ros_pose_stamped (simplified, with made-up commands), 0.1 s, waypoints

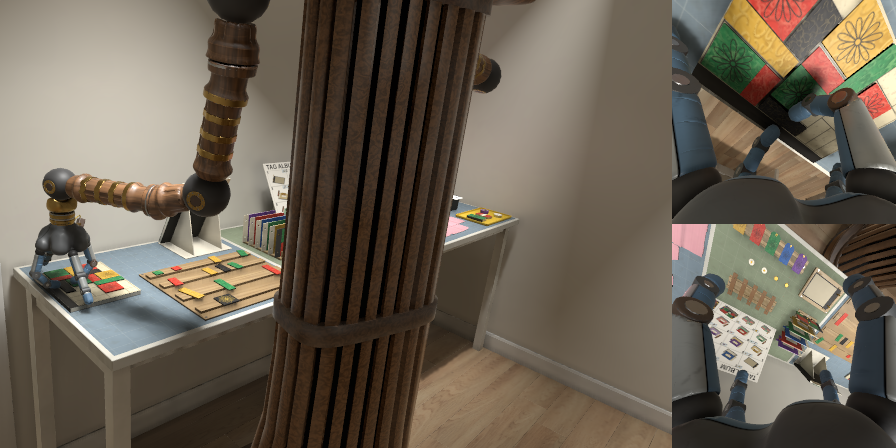R 534 -402 1246, 0 0 -100, 0 100 0, 195, tips 0 -110 179, 109 0 179, 0 109 179, -109 0 179. L 501 515 820, 1 0 -100, 24 -97 0, 25, tips 0 23 163, 146 0 158, 0 -22 163, -144 0 160. Base. Camera -936 681 1470, 77 -56 -29, -56 -82 11
right_pose: {position: {x: 0.5342, y: -0.4018, z: 1.2463}, orientation: {x: 0.000, y: -1.000, z: -0.001, w: 0.001}}
right_gripper: {position: 0.1954}
right_thumb: {thumb_x: 0.0000, thumb_y: -0.1096, thumb_z: 0.1789}
right_index: {index_x: 0.1094, index_y: 0.0000, index_z: 0.1790}
right_middle: {middle_x: 0.0000, middle_y: 0.1094, middle_z: 0.1790}
right_ring: {ring_x: -0.1094, ring_y: 0.0000, ring_z: 0.1790}
left_pose: {position: {x: 0.5014, y: 0.5146, z: 0.8199}, orientation: {x: -0.993, y: -0.122, z: -0.003, w: 0.000}}
left_gripper: {position: 0.0254}
left_thumb: {thumb_x: 0.0000, thumb_y: 0.0226, thumb_z: 0.1634}
left_index: {index_x: 0.1457, index_y: 0.0000, index_z: 0.1579}
left_middle: {middle_x: -0.0001, middle_y: -0.0224, middle_z: 0.1631}
left_ring: {ring_x: -0.1437, ring_y: 0.0000, ring_z: 0.1597}
base: {forward: 0.0000, left: 0.0000, turn_left: 0.000}

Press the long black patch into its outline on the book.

right_pose: {position: {x: 0.5337, y: -0.4022, z: 1.2464}, orientation: {x: 0.000, y: -1.000, z: 0.000, w: 0.000}}
left_pose: {position: {x: 0.5014, y: 0.5150, z: 0.8217}, orientation: {x: -0.993, y: -0.122, z: -0.003, w: 0.000}}
left_gripper: {position: 0.0166}
left_thumb: {thumb_x: 0.0000, thumb_y: 0.0166, thumb_z: 0.1634}
left_index: {index_x: 0.1447, index_y: 0.0000, index_z: 0.1585}
left_middle: {middle_x: -0.0001, middle_y: -0.0174, middle_z: 0.1631}
left_ring: {ring_x: -0.1465, ring_y: 0.0000, ring_z: 0.1576}
base: {forward: 0.0002, left: -0.0007, turn_left: 0.000}
